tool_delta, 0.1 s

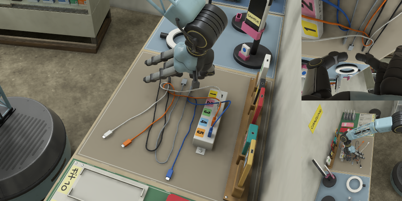R 110 670 734, -7 92 39, -100 -8 2, 20, tips 0 -23 158, 30 124 157, 0 20 160, -30 123 158. Camera 721, 0 73 68, 100 1 0

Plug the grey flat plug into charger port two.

R503498510498491508500t500500500i500500501m500500500r500502499
